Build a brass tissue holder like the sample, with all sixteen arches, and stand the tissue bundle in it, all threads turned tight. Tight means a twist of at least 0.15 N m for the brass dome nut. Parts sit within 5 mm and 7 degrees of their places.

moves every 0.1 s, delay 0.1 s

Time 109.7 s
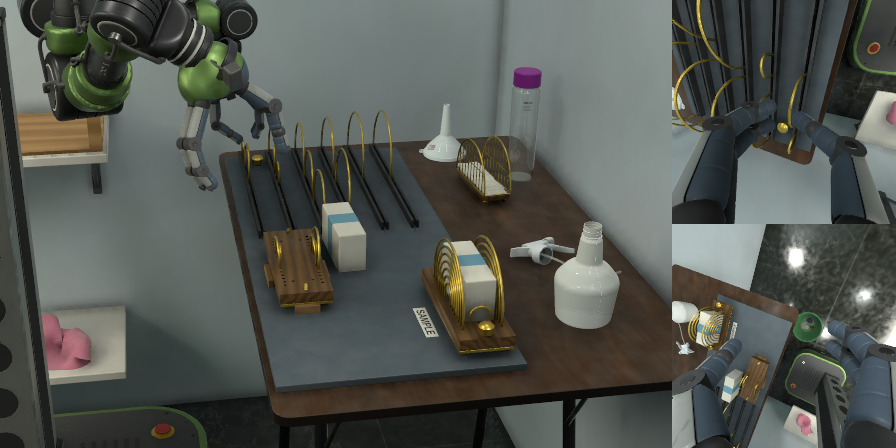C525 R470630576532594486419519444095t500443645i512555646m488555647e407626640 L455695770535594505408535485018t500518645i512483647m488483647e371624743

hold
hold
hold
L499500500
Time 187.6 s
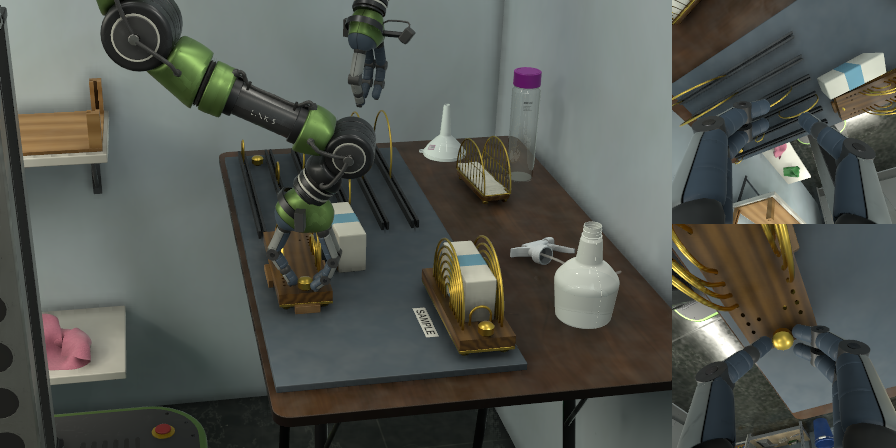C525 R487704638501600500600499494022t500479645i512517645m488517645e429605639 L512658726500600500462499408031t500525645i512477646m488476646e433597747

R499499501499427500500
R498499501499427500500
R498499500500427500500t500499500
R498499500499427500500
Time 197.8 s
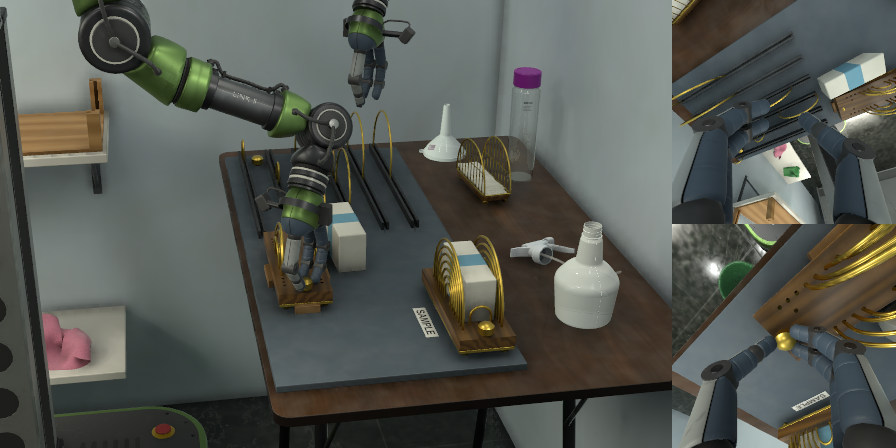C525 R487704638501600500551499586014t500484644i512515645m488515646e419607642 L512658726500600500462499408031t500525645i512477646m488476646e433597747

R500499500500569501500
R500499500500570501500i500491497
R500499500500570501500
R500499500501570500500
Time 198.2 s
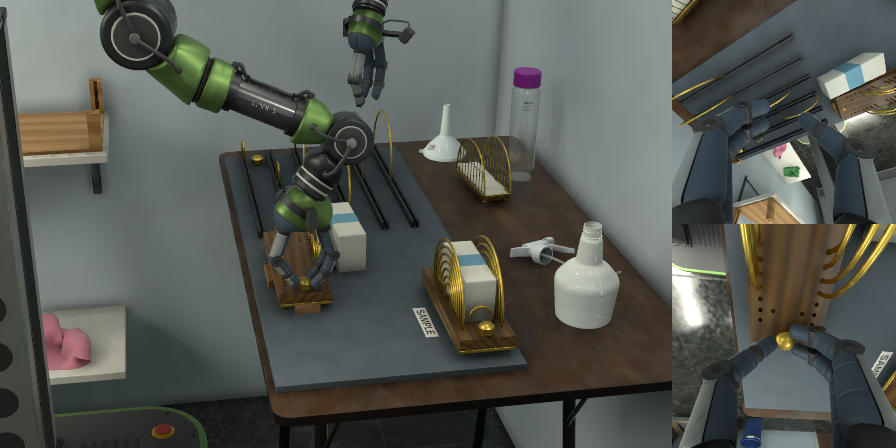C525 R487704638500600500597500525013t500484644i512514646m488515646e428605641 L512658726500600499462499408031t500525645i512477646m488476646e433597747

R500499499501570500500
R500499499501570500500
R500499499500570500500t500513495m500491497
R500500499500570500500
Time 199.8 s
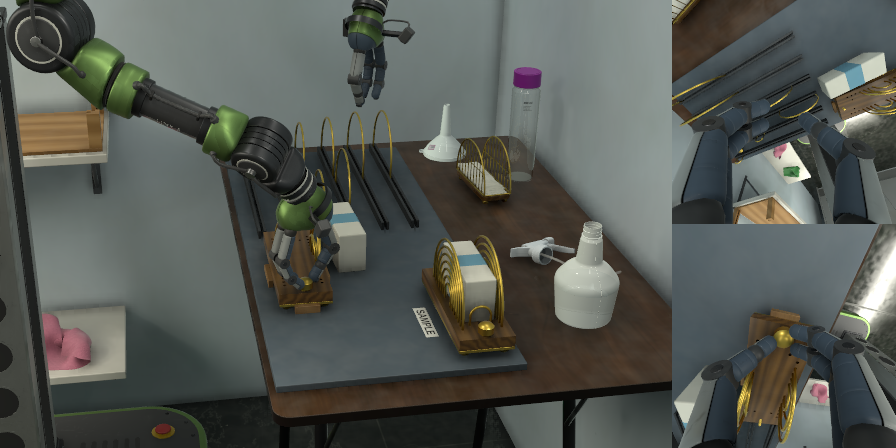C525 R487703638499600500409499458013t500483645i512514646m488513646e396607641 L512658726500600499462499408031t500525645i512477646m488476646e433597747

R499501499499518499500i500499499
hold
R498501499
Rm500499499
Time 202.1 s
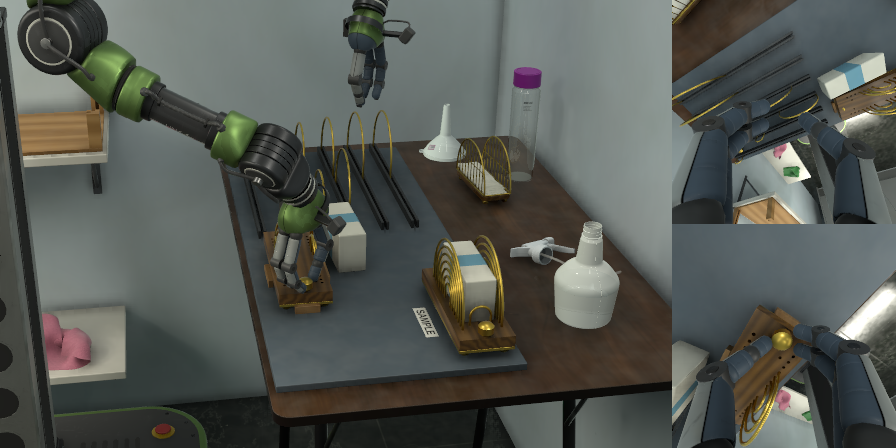C525 R486704638500600499442499418023t500478645i512519646m488518645e402607641 L512658726500600500462499408031t500525645i512477646m488476646e433597747

R500498500501433500500t500501499
R500498500501433501500
R500499500501432501500t500501500
R500499500500432501500
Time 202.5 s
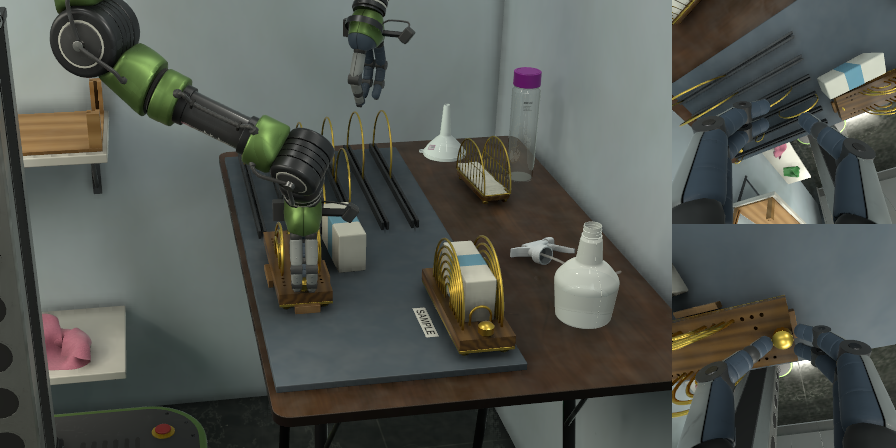C525 R487704638501600500514499401023t500479644i512520646m488518645e414607638 L512658726500600500462499408031t500525645i512477646m488476646e433597747

R500499501500432501500
R500498501500433501500t500501500
R499498501500433501500
R499498501500434501500
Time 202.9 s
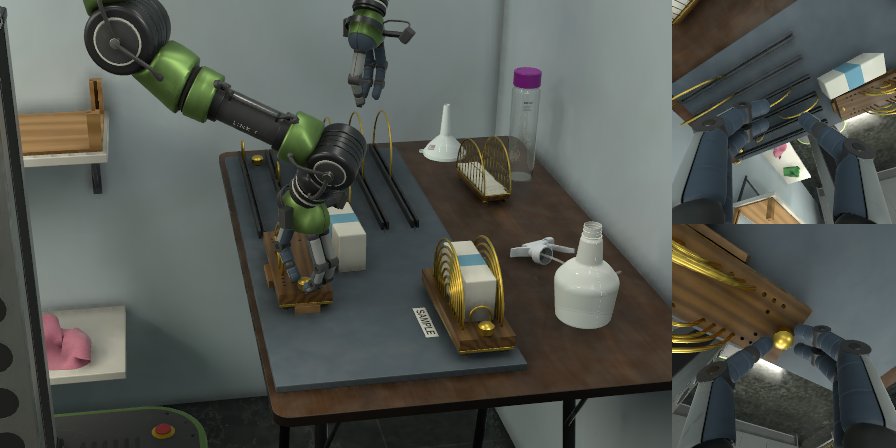C525 R487704638501600500578499438023t500479645i512520646m488518645e426605637 L512658726500600500462499408031t500525645i512477646m488476646e433597747

R499499501500434501500
R499499501500439501500t500499500i500501500m500501500
R499499501500447501500
R499499501500462500500m500502501
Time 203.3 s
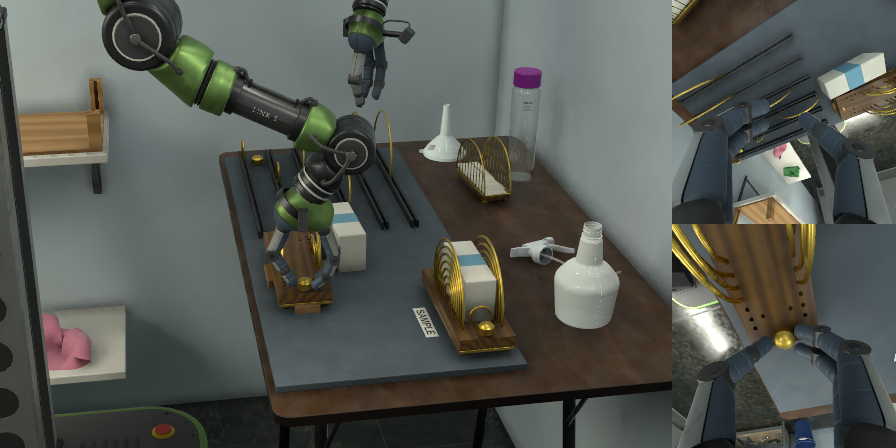C525 R487704638500600500600500506022t500479645i512520646m488518645e429605640 L512658726500600500462499408031t500525645i512477646m488476646e433597747

R499499500500478500500i500501500m500502501
Rt500499501m500502501
R499499500
hold
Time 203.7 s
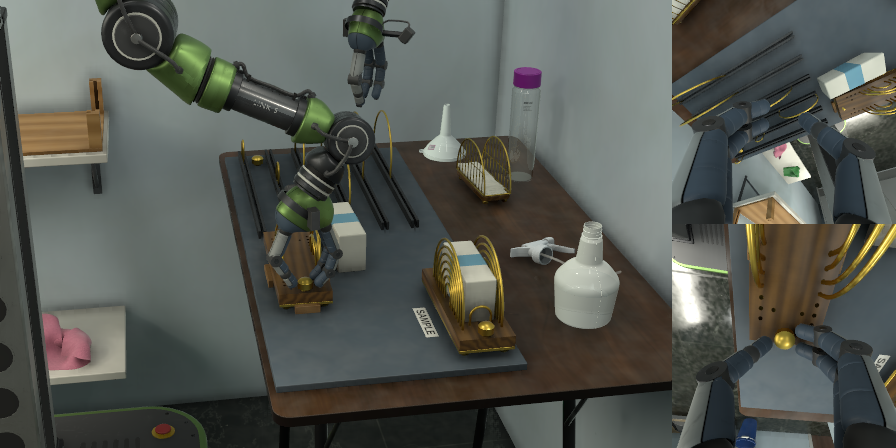C525 R487704638500600500592500539025t500478645i512521646m488520646e428605641 L512658726500600500462499408031t500525645i512477646m488476646e433597747

Rm500501500
Rt500505500i500496501m500496501
R499501501t500506500
R499502502t500506500i500496500m500495500
R499502502t500503500i500494500m500494500
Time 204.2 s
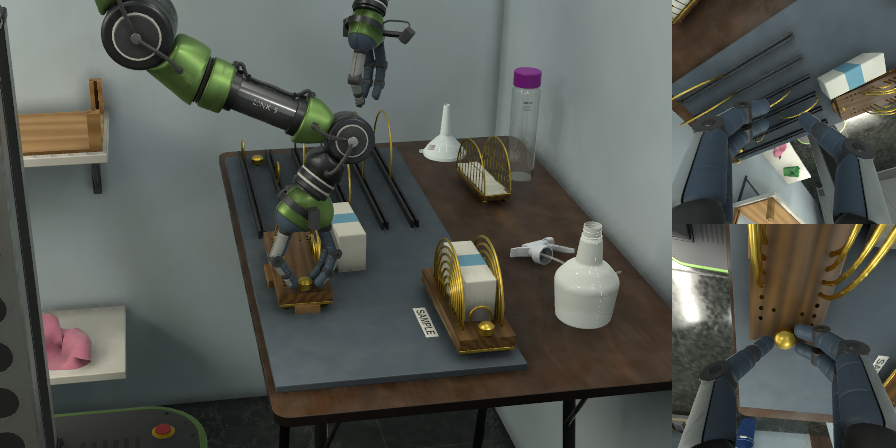C525 R487704638500600500592500539021t500481646i512519647m488518647e428605641 L512658726500600500462499408031t500525645i512477646m488476646e433597747

Rt500500499i500494500m500494500
Rt500500499i500495500m500499499
R499500501500502500500t500503499i500499499m500498499
R498500500500508500500t500514495i500493496m500491496
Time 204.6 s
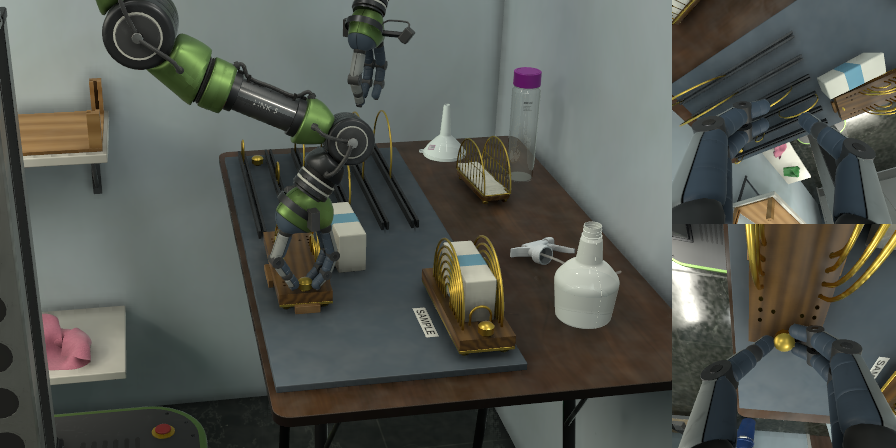C525 R487704638500600500592500539016t500481646i512514647m488515647e429605641 L512658726500600500462499408031t500525645i512477646m488476646e433597747

R498499500500515500500t500523490i500486493m500483493
R499499500500522500500t500528486i500481491m500478490
R500499501500527500500t500523489i500484493m500480492
R500498501500530500500t500523489i500482493m500479491
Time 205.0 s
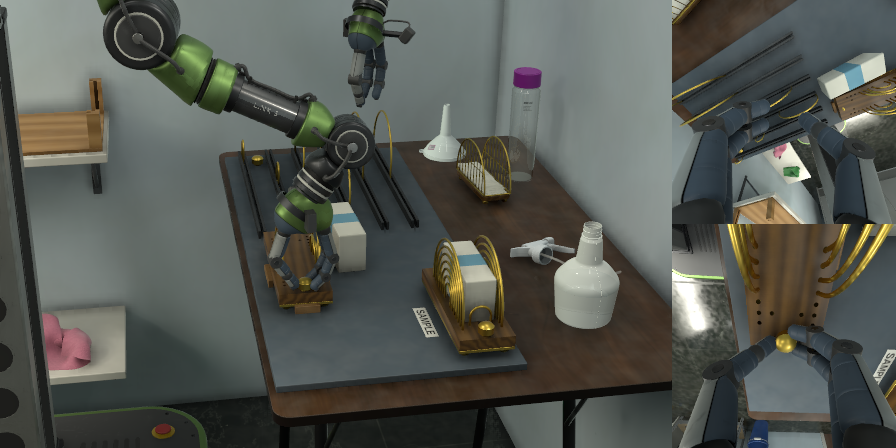C525 R486705638500600500596500527012t500485645i512513646m488514647e429605641 L512658726500600500462499408031t500525645i512477646m488476646e433597747

R500498500500531500500t500524488i500482492m500478490
R500498500500530500500
R500498500500530500500
R500498500500530500500
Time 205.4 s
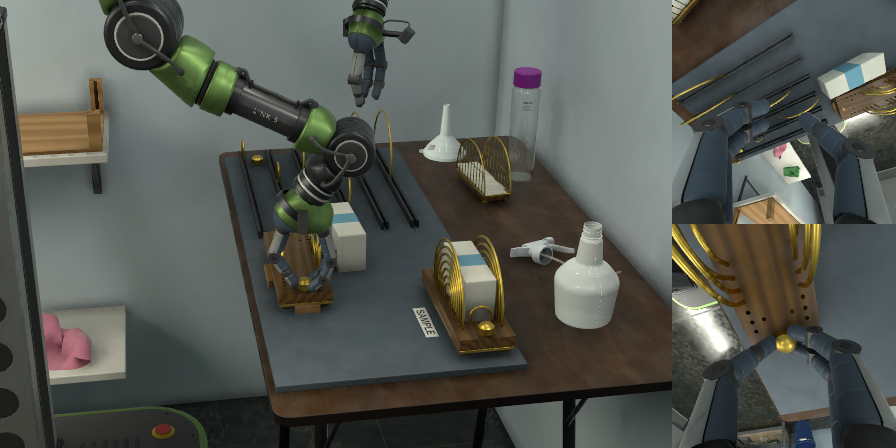C525 R487705639500600500600500494011t500485645i512512646m488514646e430604639 L512658726500600500462499408031t500525645i512477646m488476646e433597747

R500498500500529500500
R499498500500524500500
R499498500500518500500
R499498500500513500500
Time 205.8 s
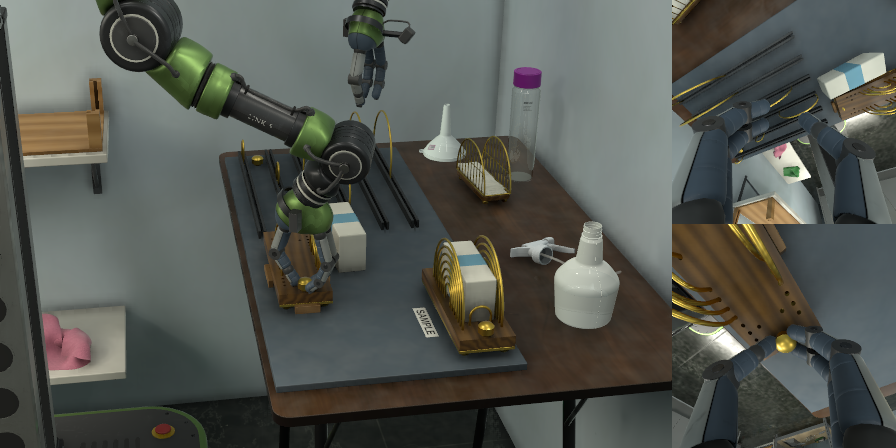C525 R487705639500600500593500463011t500484645i512512646m488514646e429605638 L512658726500600500462499408031t500525645i512477646m488476646e433597747

R499498500500511500500
R499498499500510500500
R499498499500512500500
R499498499500517500500
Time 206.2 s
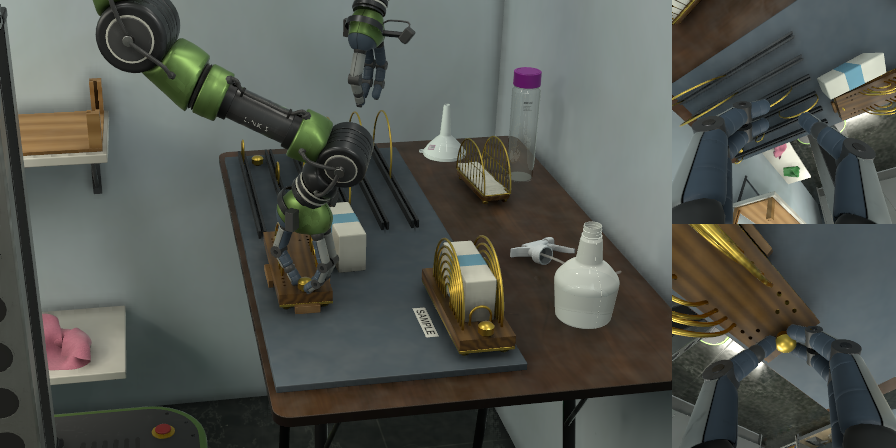C525 R487705639500600500587500450011t500485645i512512646m488514646e428605638 L512658726500600500462499408031t500525645i512477646m488476646e433597747

R499498499500523500500
R499498499500528500500
R499498499500530500500
R499498499500531500500
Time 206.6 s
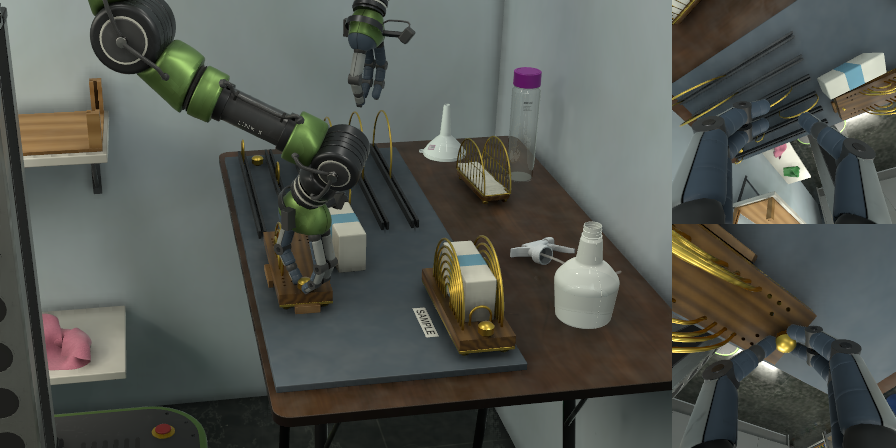C525 R487705639500600500574500433011t500484645i512512646m488514646e426605637 L512658726500600499462499408031t500525645i512477646m488476646e433597747

R499498499500531500500
R498498499500531499500
R498498499500529499500
R498498499500524500500
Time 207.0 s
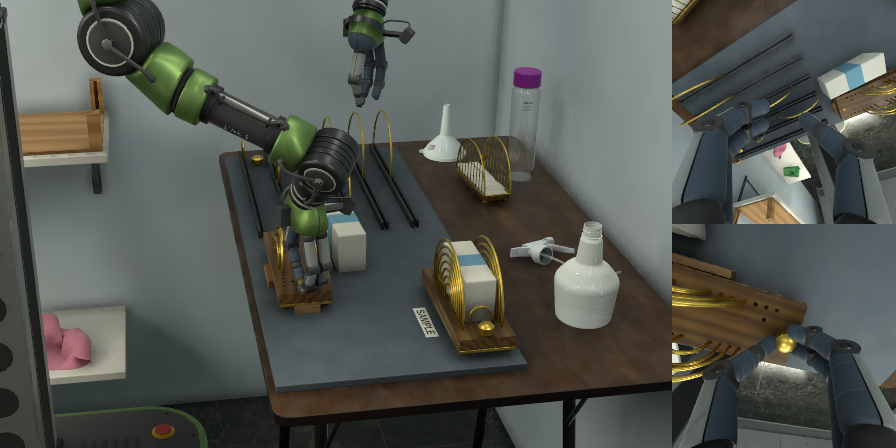C525 R487705639500600500547500412011t500484645i512512646m488514646e421606637 L512658726500600499462499408031t500525645i512477646m488476646e433597747

R498498499500518500500
R498498499500514500500
R499499500500497500500
hold
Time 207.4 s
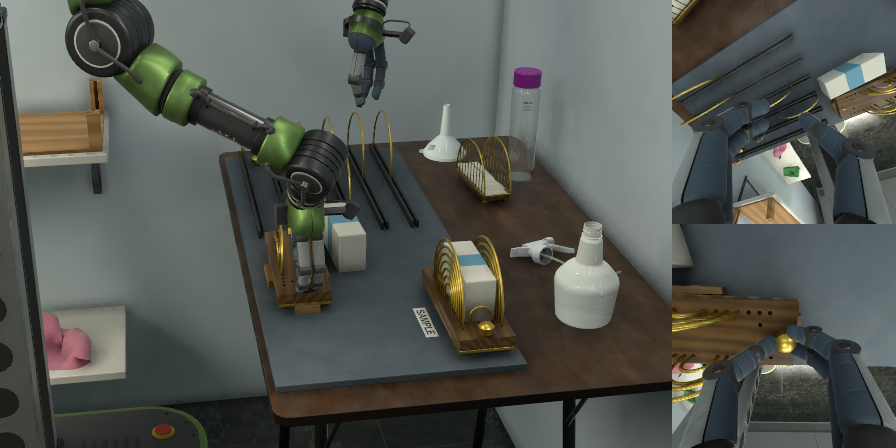C525 R487705639500600500526500403011t500484645i512511646m488514646e418607638 L512658726500600500462499408031t500525645i512477646m488476646e433597747

hold
hold
hold
R500499500500507499500
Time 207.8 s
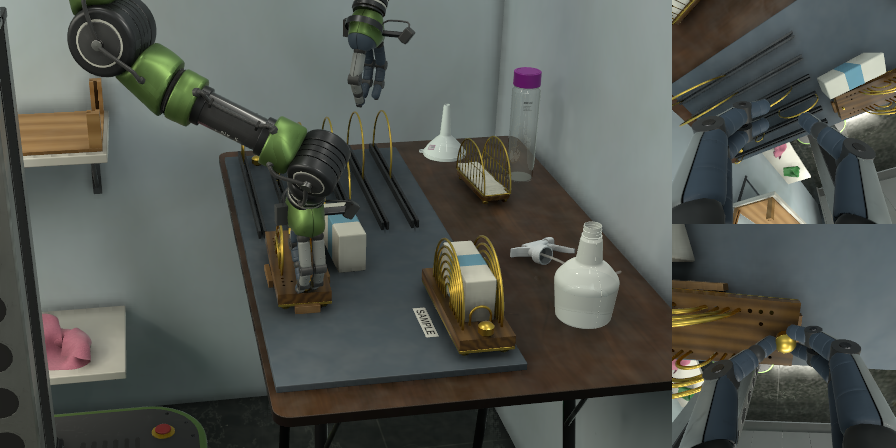C525 R487705639499600500532500405011t500484645i512511646m488514646e419607637 L512658726500600500462499408031t500525645i512477646m488476646e433597747

R500499500500515499500
R499499500500523499500
R499499500500525500500
R499499499500520500500
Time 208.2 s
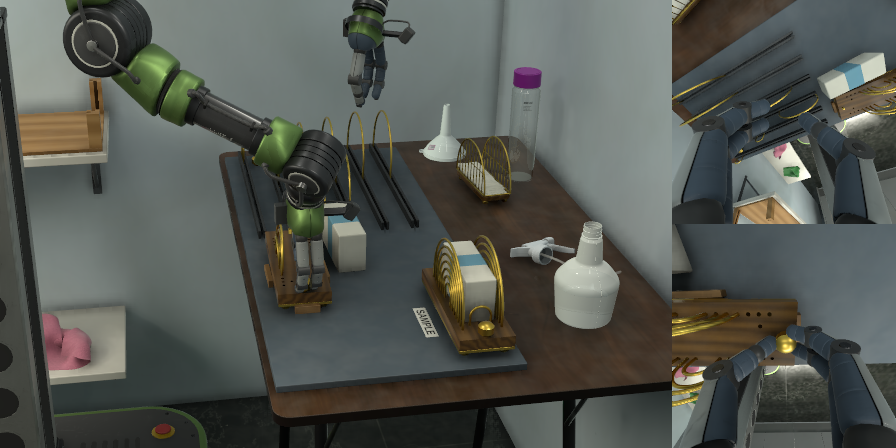C525 R487705639500600500520500402011t500484645i512511646m488515647e417607638 L512658726500600500462499408031t500525645i512477646m488476646e433597747

Ri500486493m500475488
Ri500488494
hold
hold
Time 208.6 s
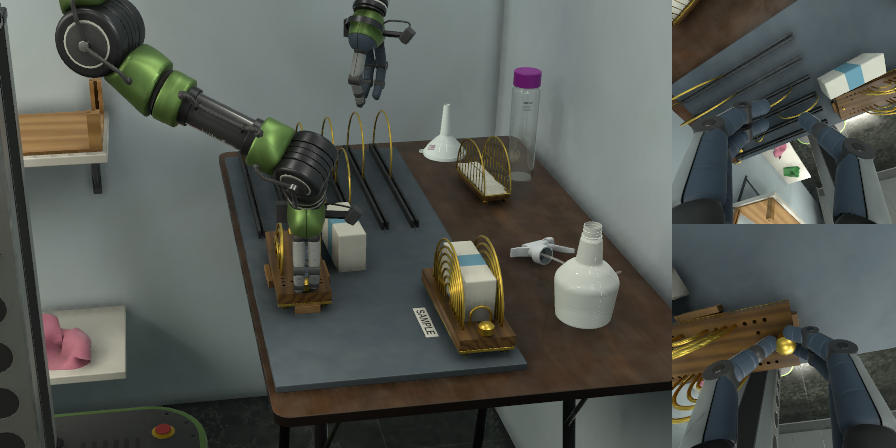C525 R487705639500600500503500400010t500485645i512508645m488515647e414607638 L512658726500600500462499408031t500525645i512477646m488476646e433597747

R497499500500508500500
R497499500500515500500
R497499500500523500500
R497498501500525500500i500491496m500474488
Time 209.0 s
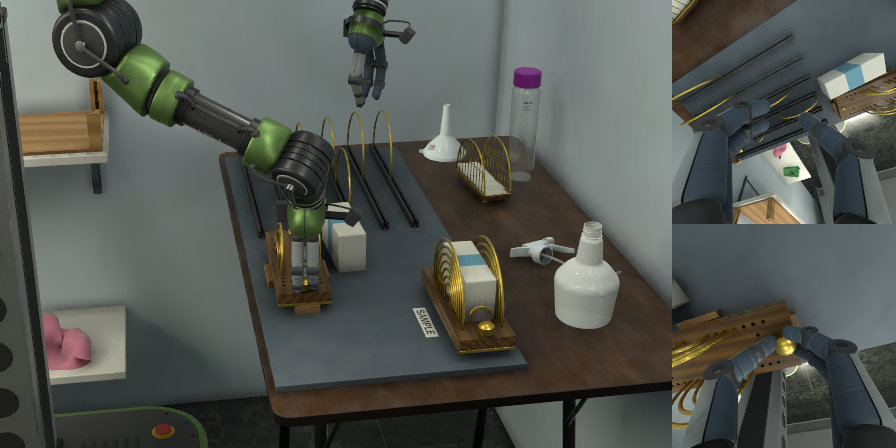C525 R488705639500600500494500400009t500485645i512507644m488516647e413607638 L512658726500600500462499408031t500525645i512477646m488476646e433597747

R496498501500520500500
hold
Ri500494497m500472487
hold
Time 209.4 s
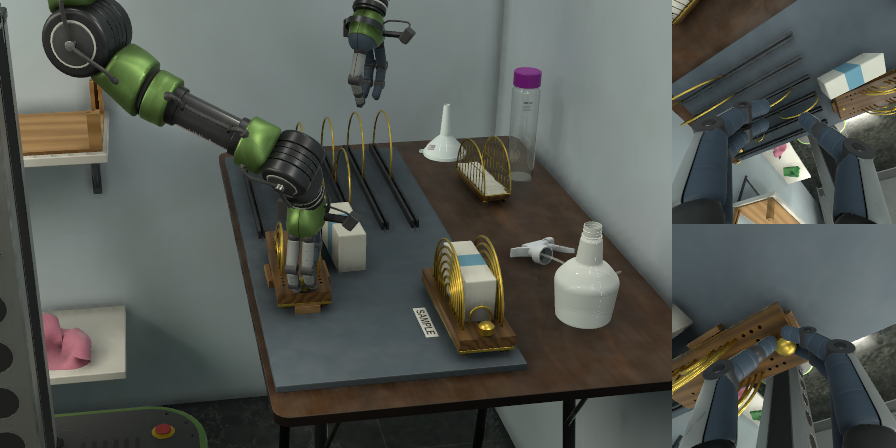C525 R488705638500600500474500403009t500485645i512505644m488517647e409607639 L512658726500600500462499408031t500525645i512477646m488476646e433597747

hold
R499499501500500500500
hold
hold
hold
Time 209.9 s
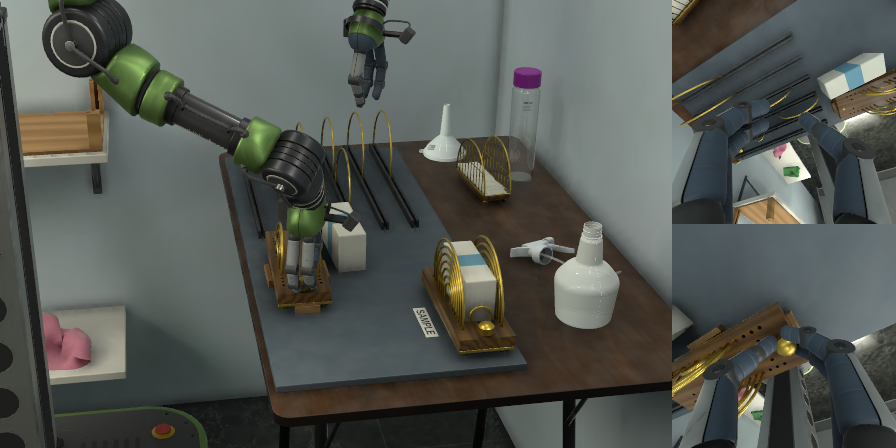C525 R488705638499600500474499403009t500485645i512505644m488517647e410607639 L512658726500600500462499408031t500525645i512477646m488476646e433597747

R499499501500500500500
Ri500495498m500471486
hold
R499499500
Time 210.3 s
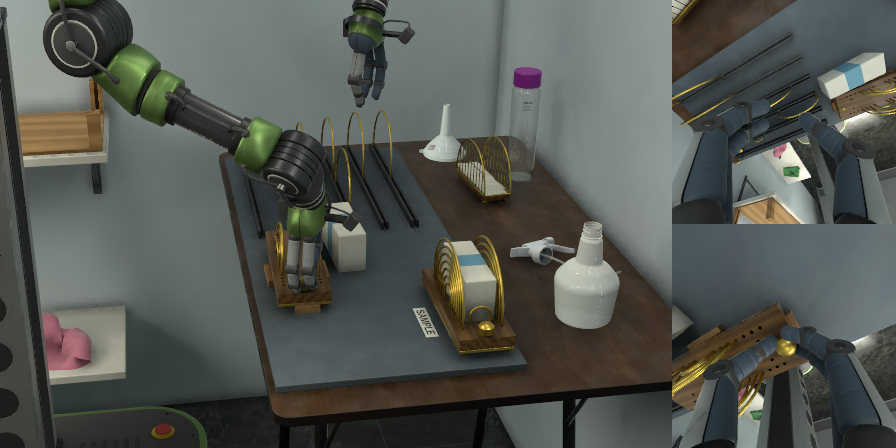C525 R488705638499600499475499403009t500485644i512505644m488517647e410607639 L512658726500600500462499408031t500525645i512477646m488476646e433597747

Rt500523489i500496498m500475488
Rt500511496i500498499m500486495
Rt500499500i500501500m500500501
Rt500498500i500502500m500501500
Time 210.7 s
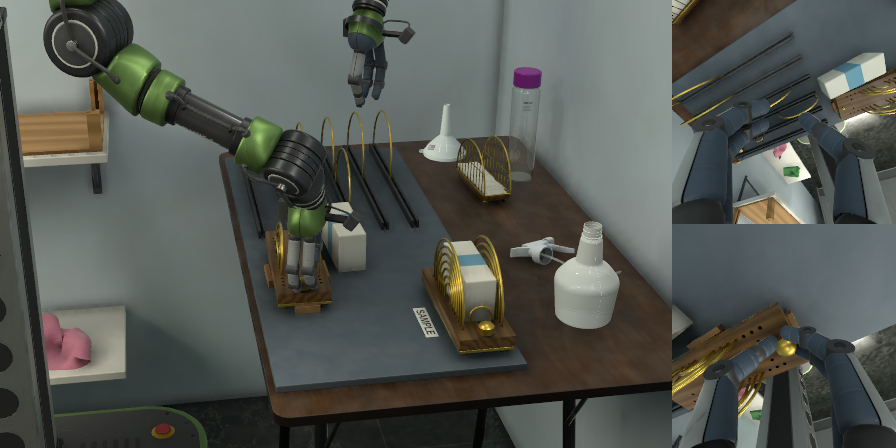C525 R488705638499600499475499403010t500484645i512506644m488518647e410607639 L512658726500600500462499408031t500525645i512477646m488476646e433597747

Rt500497500i500503500m500502500
Rt500497500i500504500m500503500
Rt500494500i500513501m500505499
Ri500516502m500505499
Rt500497500i500516502m500502499
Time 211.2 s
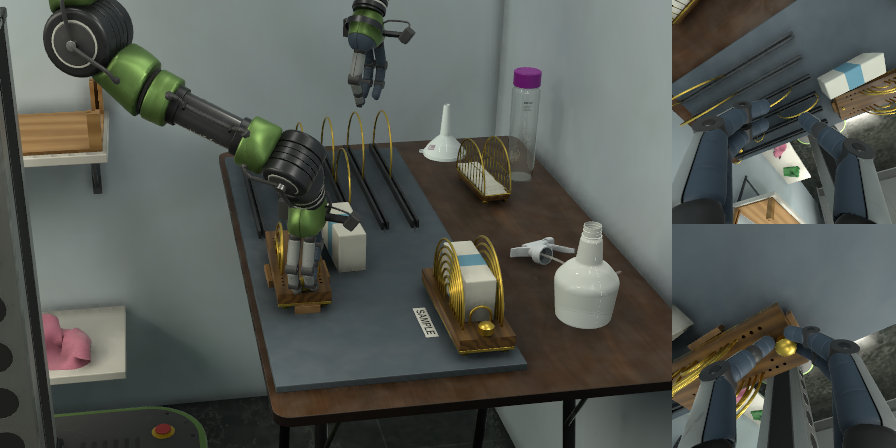C525 R488705638499600500474499403019t500480645i512511644m488521647e410607639 L512658726500600500462499408031t500525645i512477646m488476646e433597747

Ri500507501
Ri500501500m500499500
Ri500498500
Rm500499500
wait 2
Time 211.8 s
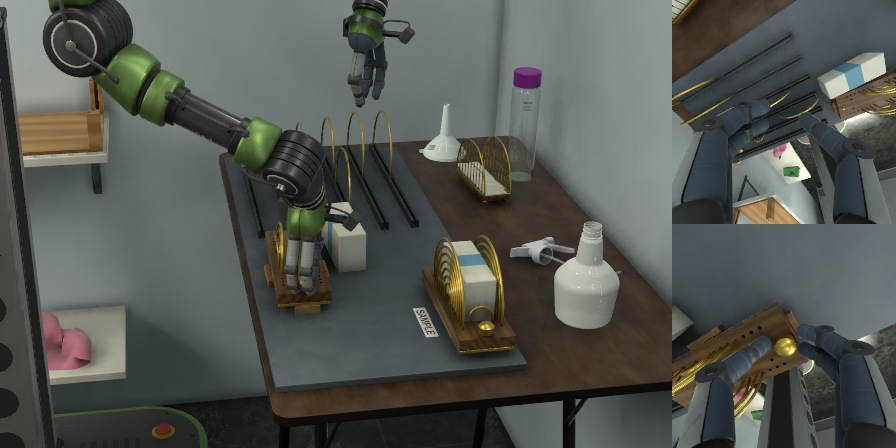C525 R488705638499600500474499403028t500477645i512522646m488523646e410607639 L512658726500600500462499408031t500525645i512477646m488476646e433597747

R497488501500501499500 L488503514500496500500t500502500i500497500m500498500
R496475500 L477506528500492500500
R497461496500502499500 L465511542500488500500
R499452491500504500500 L459512550500486500500
R503445482500506500500 L456513554500485500500
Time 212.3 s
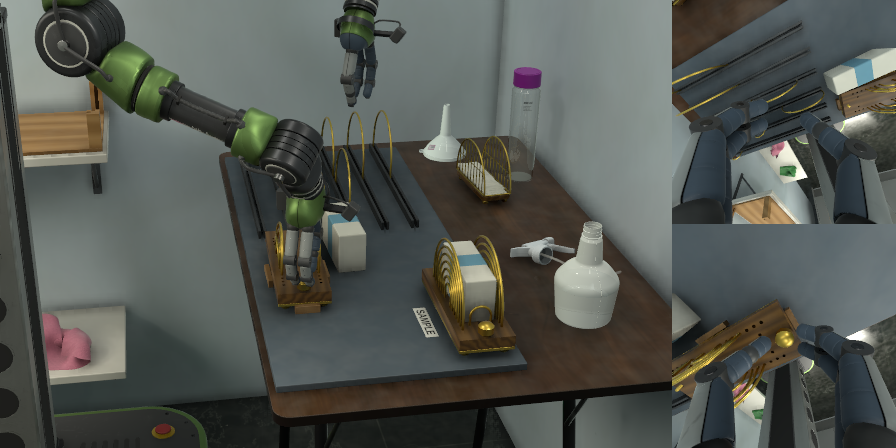C525 R487699638500600500473500404028t500477645i512522646m488522646e406607640 L507660732500600500468499405035t500527645i512474646m488474646e426600749

R505442474500509500500 L456514555500485500500
R508440468500510500500 L456514554500485500500
R508440465500511500500 L456515554501485500500
R508440464500511500500 L455514554501485500500
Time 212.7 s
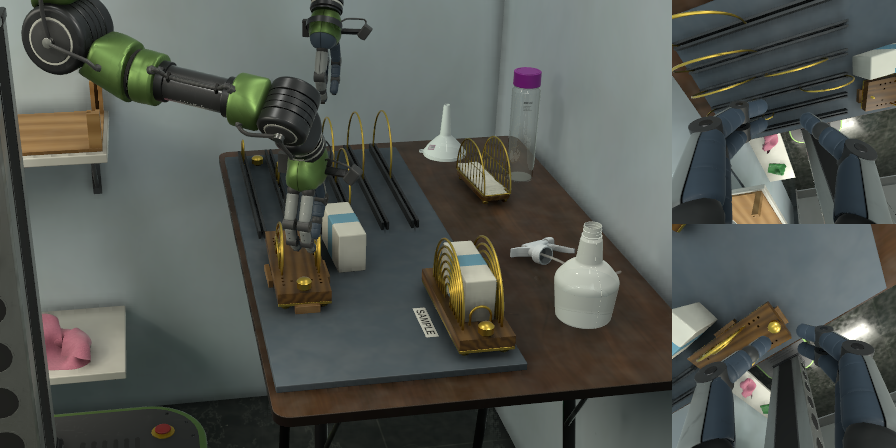C525 R489681631501600500465500406028t500477645i512522646m488522646e403607641 L492664750500600499484499401036t500527645i512474646m488474646e410605752

R508441464499511501500 L455514554501484500500
R507448468499510501500 L455514554500484500500
R505457474499508501500 L455514554501484501500
R503473484500505500500 L455514554501485501500
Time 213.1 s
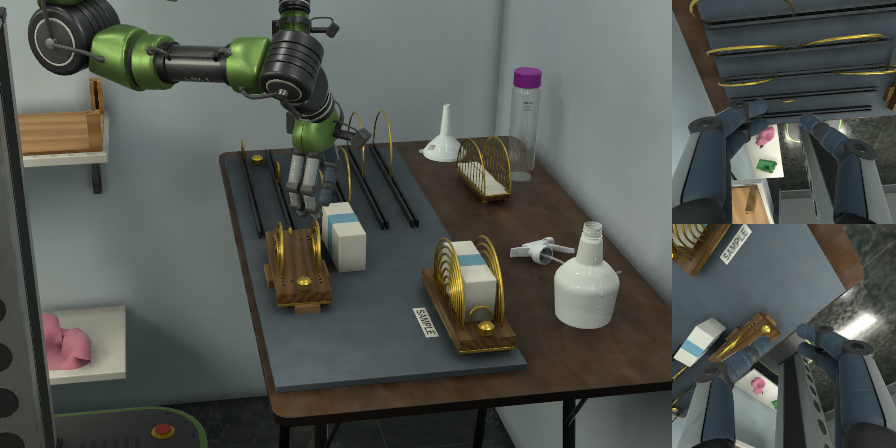C525 R492662620500600500454500411028t500477645i512522646m488522646e406607640 L478669767500600499502499400036t500527645i512474646m488474646e398607752

R501486492500503500500 L456514553501485501500
L461513547501487500500
L468510539501489500500
R499499500 L479507525501493500500
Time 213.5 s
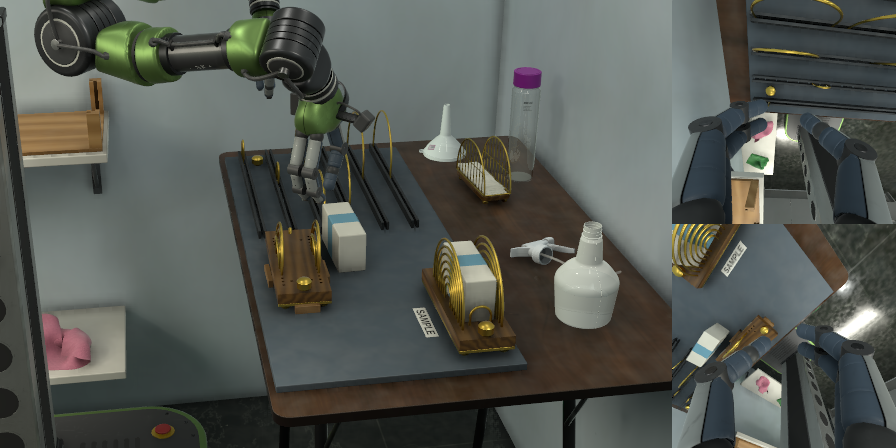C525 R493655616500600500450500414028t500477645i512522646m488522646e408607639 L464674784500600499519499402036t500527645i512474646m488474646e391607750

L489503513
hold
hold
hold
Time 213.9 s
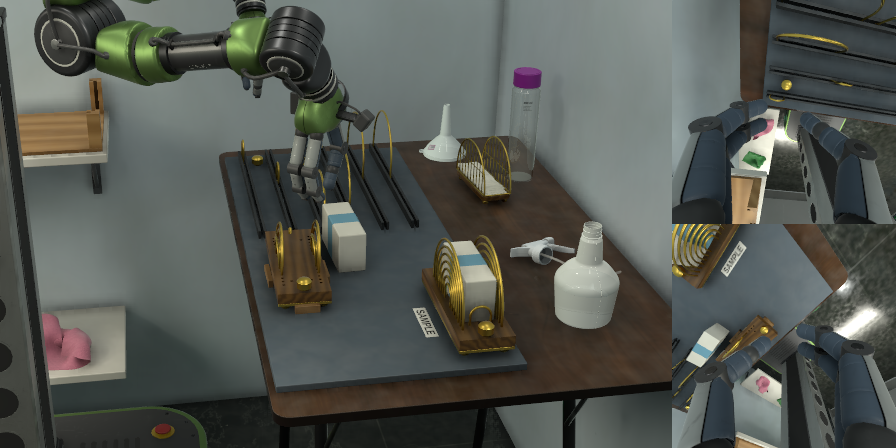C525 R493655616500600499449500414028t500477645i512522646m488522646e408607639 L458675790500600499525499403036t500527645i512474646m488474646e391607750

hold
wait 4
R499502500 L499502500
R499508500e500508500 L499508500e501508501
R498518500e500517500 L499517500e501517501
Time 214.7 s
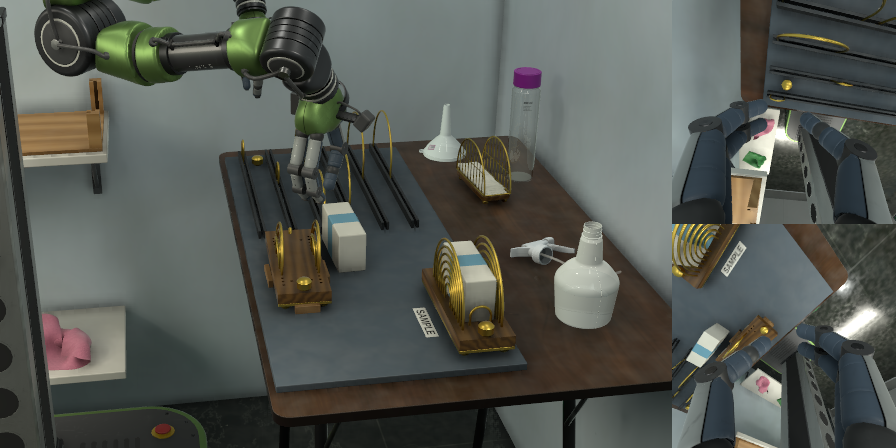C525 R493656616500600500449500414028t500477645i512522646m488522646e408607639 L458676790500600500525500403036t500527645i512474646m488474646e390607750

R498527500e500525500 L499526500e501525501
R499531499e500528500 L499531500e501528501
R499531499e500528500 L499532500e501528501
R500529499e500528500 L499529500e501528501
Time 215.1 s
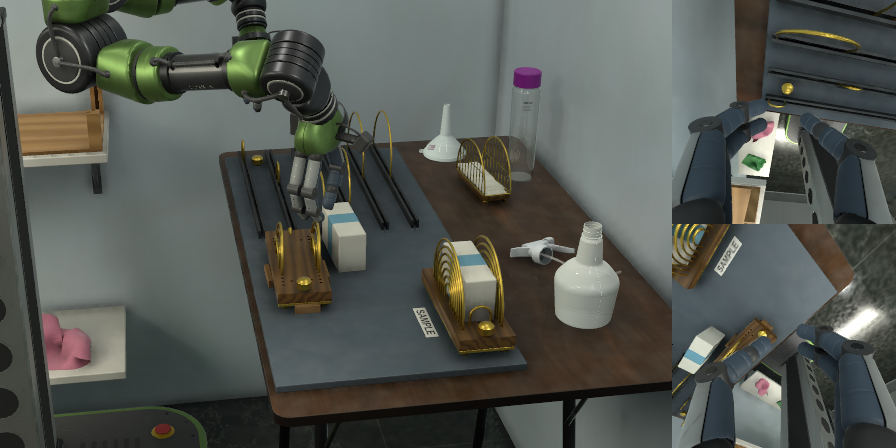C525 R493664616500600500449500414028t500477645i512522646m488522646e408614640 L458684790500600500525500403036t500527645i512474646m488474646e391614750

R499526500e500528500 L499526500e501528501
R499521500e500528500 L499521500e500528500
R499513500e500520500 Le500520500
hold
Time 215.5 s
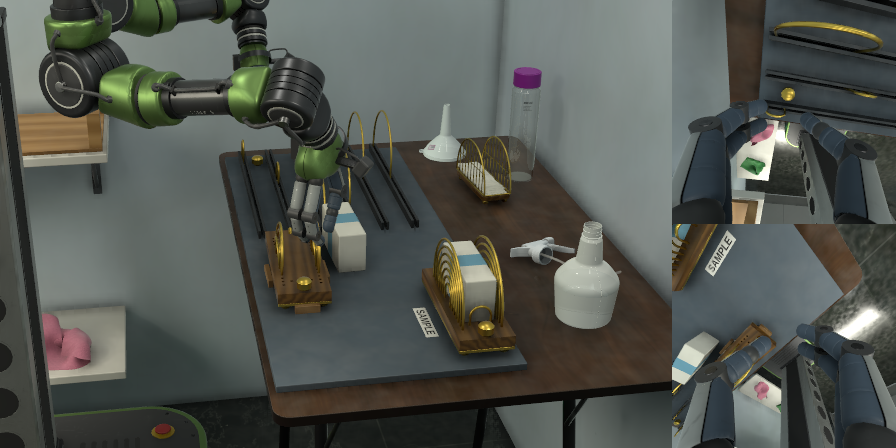C525 R493673616500600500449500414028t500477645i512522646m488522646e408623640 L458693790500600500525500403036t500527645i512474646m488474646e391623750

hold
R499500500
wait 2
L501512499
L503523498500499500500
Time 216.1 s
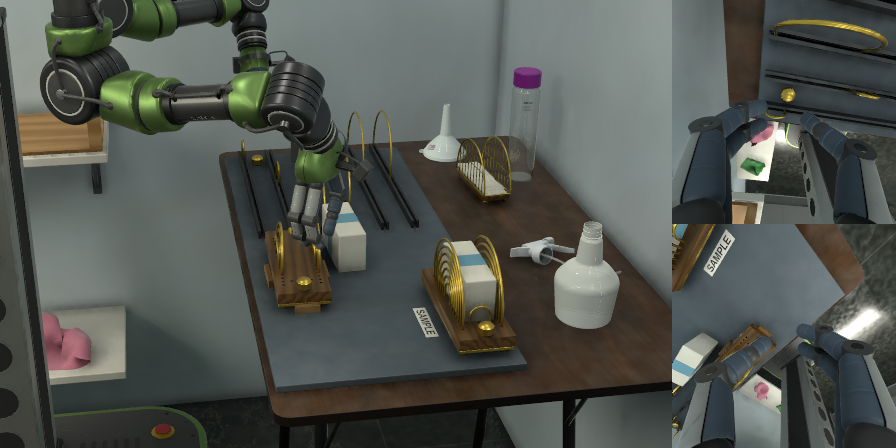C525 R493673616500600500449500414028t500477645i512522646m488522646e408625639 L458693790500600500525500403036t500527645i512474646m488474646e390625750

L503530498
L501528499
L499519500
hold
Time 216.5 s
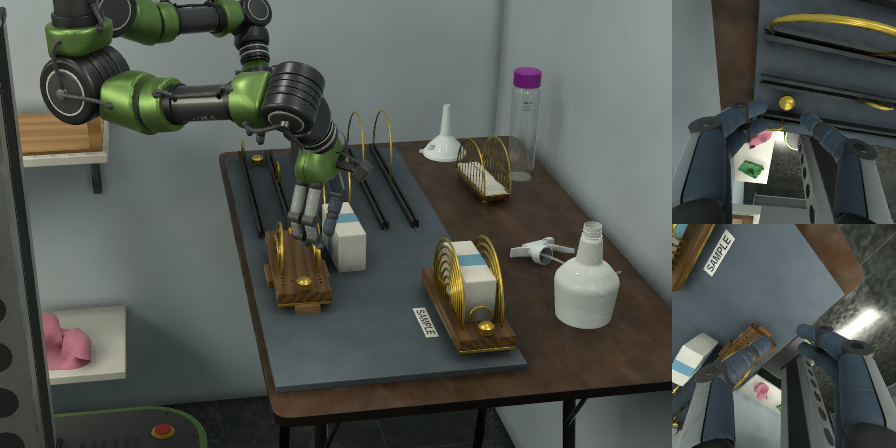C525 R493673616500600500449500414028t500477645i512522646m488522646e408625639 L459701790500600500525500403036t500527645i512474646m488474646e392625751

hold
hold
hold
hold
L500504498
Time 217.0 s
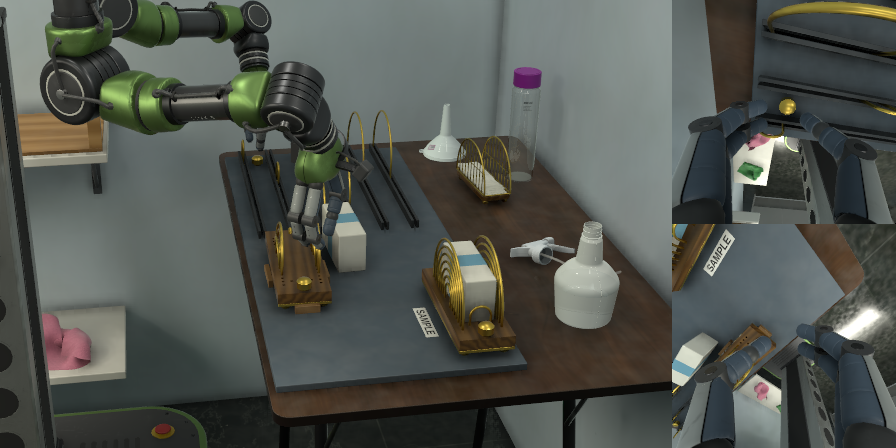C525 R493673616500600500449500414028t500477645i512522646m488522646e408625639 L459704790500600500526500403036t500527645i512474646m488474646e392625752

L500509497
L500512497
L500514498
L499514498
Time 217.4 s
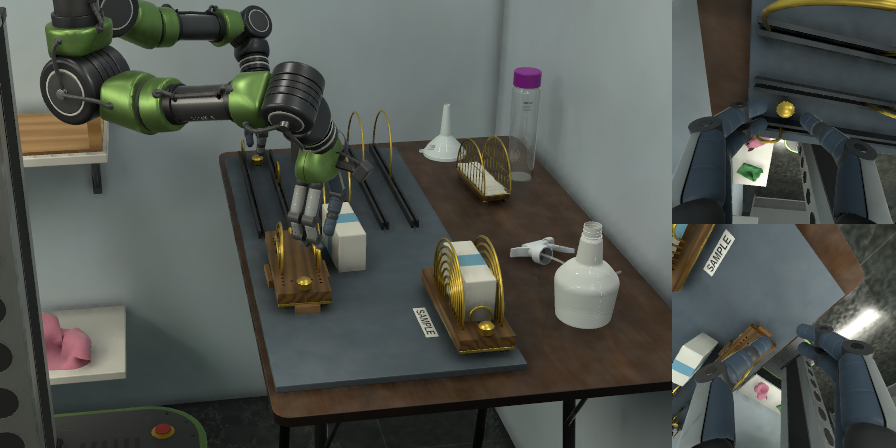C525 R493674616500600500449500414028t500477645i512522646m488522646e408625639 L459707789500600500525500403036t500527645i512474646m488474646e393625752

L499514499
L499514500
L499513500
L499509500
